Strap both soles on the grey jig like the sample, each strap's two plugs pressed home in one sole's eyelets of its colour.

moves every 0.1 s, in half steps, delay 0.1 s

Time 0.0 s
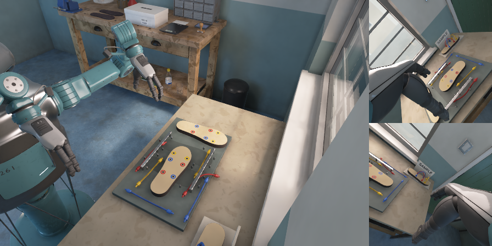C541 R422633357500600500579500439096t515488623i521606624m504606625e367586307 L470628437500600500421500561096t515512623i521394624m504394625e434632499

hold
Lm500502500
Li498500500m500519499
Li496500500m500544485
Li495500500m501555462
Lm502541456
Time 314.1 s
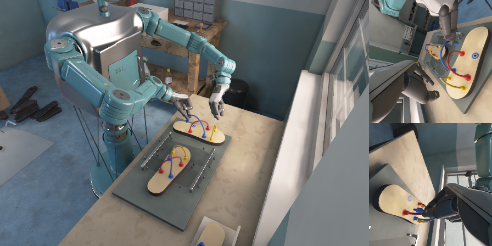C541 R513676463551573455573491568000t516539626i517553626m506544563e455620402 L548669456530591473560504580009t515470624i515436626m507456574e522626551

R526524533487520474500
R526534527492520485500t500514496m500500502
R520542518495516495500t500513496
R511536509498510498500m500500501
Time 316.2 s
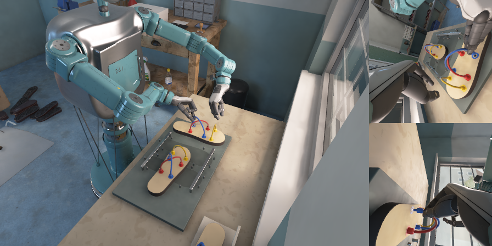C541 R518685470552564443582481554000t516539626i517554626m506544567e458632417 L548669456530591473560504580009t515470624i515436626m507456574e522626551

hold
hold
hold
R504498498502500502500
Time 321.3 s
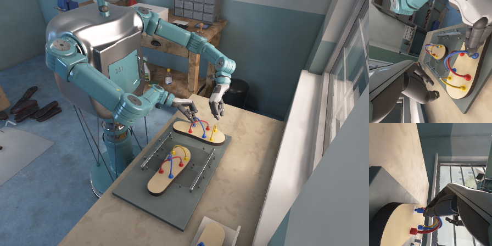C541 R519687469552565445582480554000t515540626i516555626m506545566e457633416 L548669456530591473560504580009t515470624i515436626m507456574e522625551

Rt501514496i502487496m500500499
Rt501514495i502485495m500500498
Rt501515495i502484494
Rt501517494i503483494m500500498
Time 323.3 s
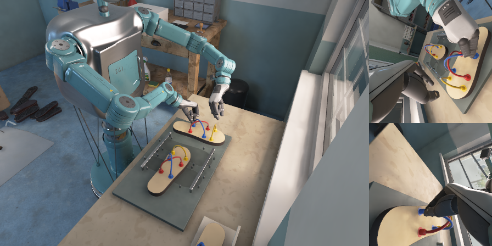C541 R519690468529591471586489549000t513542626i516556627m506545564e454628406 L547669456530591473560504580009t515470624i515436626m507456574e522626551

Rm500499504
hold
hold
R499510496m500500501
R500506498
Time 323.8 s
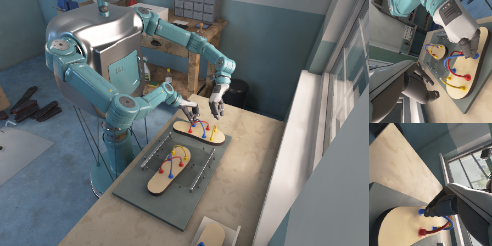C541 R519690468529591471586489549000t513542626i516556627m506544568e454628406 L547669456530591473560504580009t515470624i515436626m507456574e522626551

R500504500
R500502500
hold
Rt503513496i503486495
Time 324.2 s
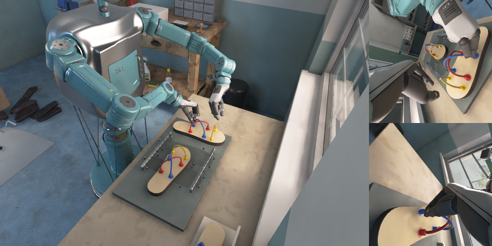C541 R519689468528592471587489549000t513542626i516556627m506544569e454628406 L548669456530591473561504580009t515470624i515436626m507456574e522626551

Rt503514496i503485495
Rt503515495i503483494m500500499
Rt502512496i501484495
R500500500t502511497i501486496
hold
Rt503513496i503486495m500500501
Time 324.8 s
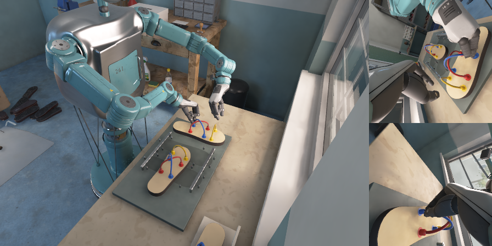C541 R519689468528592471587489549000t513542626i516555627m506544568e454628406 L548669456530591473560504580009t515470624i515436626m507456574e522626551

Ri502485495
R500500500t502515495i502484495m500500499
Rt502516494i502484494
Rt503518494i503483494
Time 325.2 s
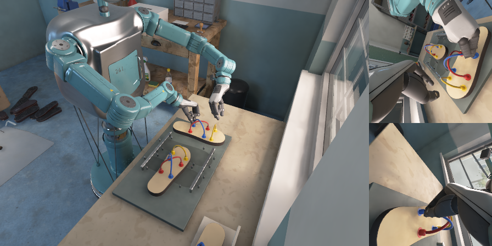C541 R519689468528592471587489549000t513542626i516555626m506544568e454628406 L548669456530591473560504580009t515470624i515436626m507456574e522626551

Rt503518494i503481493m500500499
Rt503519494i504480493m500500499
Rt503519493i504479492m500501498
R500502500t503513496i503485495m500500501 L500492500
Rt502500498i501498498m500500505 L500482500
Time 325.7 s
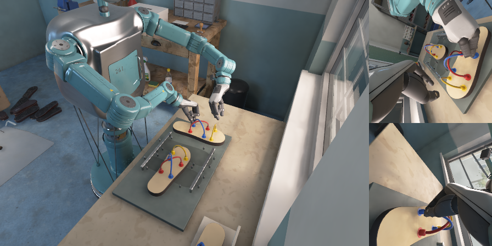C541 R519689468528592471587489549000t514541626i516554626m506544566e454628406 L548669456530591473560504580009t515470624i515436626m507456574e522625551

R496494502t501490498i499508499m500500506 L500476500
R493482507t502488499i499509499m500500506 L500478500
R490458513t502489499i498509499m500500502 L500484500
R486436516t500495500i499505500m500500502
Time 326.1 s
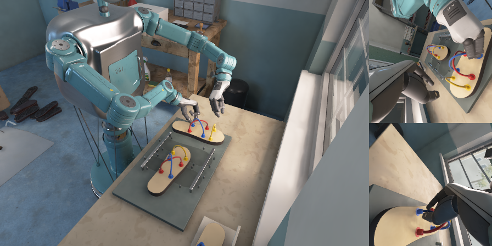C541 R518685470528592471587489549008t515531624i515563625m506544573e455626406 L548664456530591473561504580009t515470624i515436626m507456574e522624551

R489414511t500499500i500501500e515454494
R493404507e517442492
R498420502
R500446500
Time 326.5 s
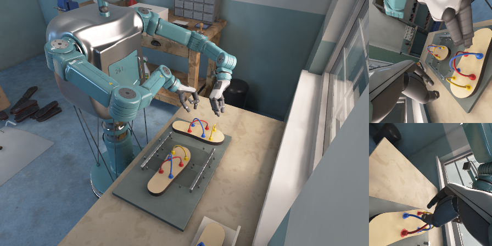C541 R516668471528592471587489549010t515529624i516564625m506544574e458616404 L548664456530591473561504580009t515470624i515436626m507456574e522624551

R500472500
hold
hold
hold
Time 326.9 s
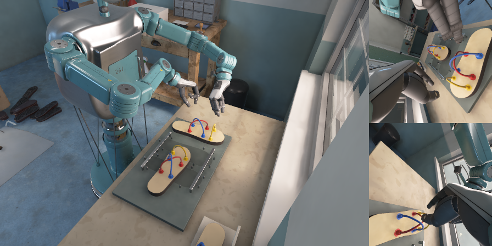C541 R516664471528592471587489549009t515529624i516564625m506544574e458614404 L548664456530591473561504580009t515470624i515436626m507456574e522624551

hold
hold
hold
hold
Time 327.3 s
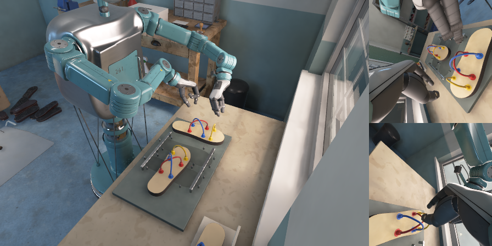C541 R516664471528592471587489549009t515529624i516564625m506544574e458615404 L548664456530591473561504580009t515470624i515436626m507456574e522624551

hold
hold
hold
hold
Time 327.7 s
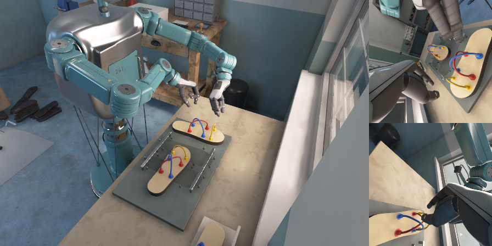C541 R516664471528592471587489549009t515529624i516564625m506544574e458615404 L548664456530591473560504580009t515470624i515436626m507456574e522624551

done
